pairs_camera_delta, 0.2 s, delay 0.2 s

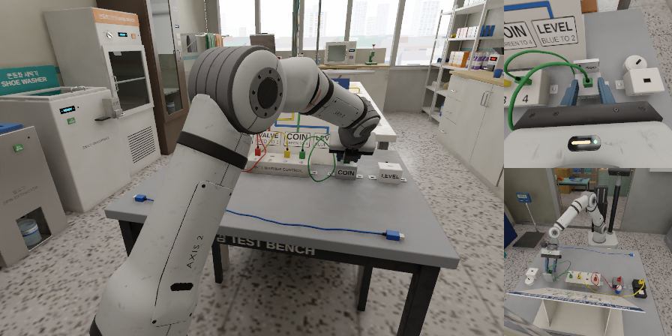R 281 -31 818, 20 36 91, 97 8 -24, 36. Camera 373, -3 -92 -40

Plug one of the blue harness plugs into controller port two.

position x=-5 y=-7 z=-15 rotation rx=-0.3 ry=+0.2 rz=+0.2
